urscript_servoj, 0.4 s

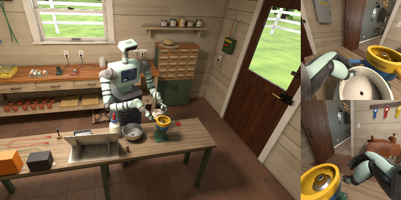R joints 35 21 -34 98 25 -70 113, 570 -45 271, 37 63 -68, 89 -46 6, 28, tips 13 19 104, 18 60 105, 4 59 105. L joints 7 17 -21 112 12 -66 110, 489 145 199, 50 -58 -64, -75 -66 2, 0, tips 12 -34 104, 16 -44 105, 3 -43 106. Torso joints 364. Base. Camera 1525 -859 1274, -66 53 -54, 60 80 5
servoj([0.6091, 0.3691, -0.5948, 1.7085, 0.4316, -1.2267, 1.9809]) # right
rq_move(167) # right
set_thumb([0.013, 0.019, 0.104]) # right
set_index([0.018, 0.060, 0.105]) # right
set_middle([0.004, 0.059, 0.105]) # right
servoj([0.1137, 0.2916, -0.3654, 1.9546, 0.2014, -1.1499, 1.9159]) # left
rq_move(255) # left
set_thumb([0.012, -0.034, 0.104]) # left
set_index([0.016, -0.044, 0.105]) # left
set_middle([0.003, -0.043, 0.106]) # left
set_torso([0.364])
set_base([0.000, 0.000, 0.0000])

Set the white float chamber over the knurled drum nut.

servoj([0.3580, 0.4379, -0.5106, 1.9902, 0.3673, -1.3323, 2.1132]) # right
set_thumb([0.013, 0.019, 0.105]) # right
set_middle([0.004, 0.060, 0.106]) # right
servoj([0.2871, 0.2603, -0.2744, 2.0690, 0.4709, -1.4912, 1.9069]) # left
set_thumb([0.017, -0.062, 0.090]) # left
set_index([0.017, -0.028, 0.097]) # left
set_middle([0.004, -0.032, 0.099]) # left
